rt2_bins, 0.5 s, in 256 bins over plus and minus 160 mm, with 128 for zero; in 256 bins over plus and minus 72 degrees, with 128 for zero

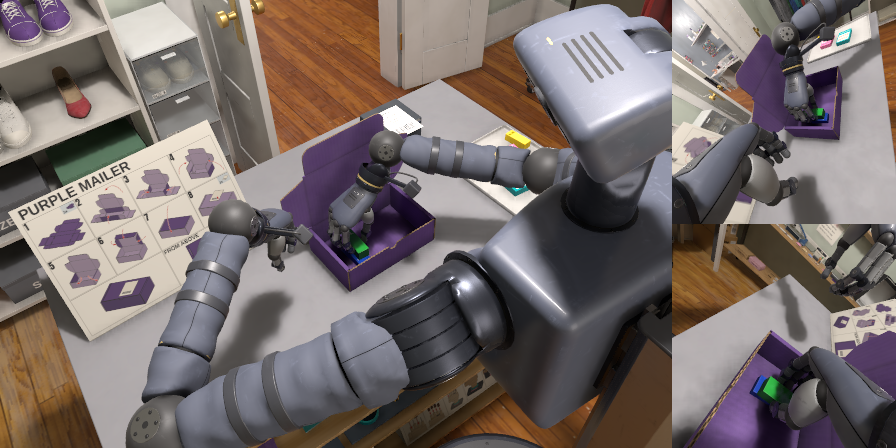R 515 66 46, 0 0 -100, -9 100 0, 21, tips 15 26 125, 21 62 126, 4 61 125, -13 61 121, -27 57 109. L 464 243 174, 0 0 -100, -71 70 0, 29, tips 15 -25 125, 21 -69 125, 4 -68 125, -12 -69 122, -28 -71 110. Base. Camera -218 448 988, 62 -29 -73, -50 -86 -8

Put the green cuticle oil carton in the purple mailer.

0 128 128 128 128 128 128 186 127 110 132 129 139 131 128 134 129 128 132 129 128 131 128 128 128 128 128 128 128 179 128 128 128 128 128 128 128 128 128 128 128 128 128 128 128 128 128 128
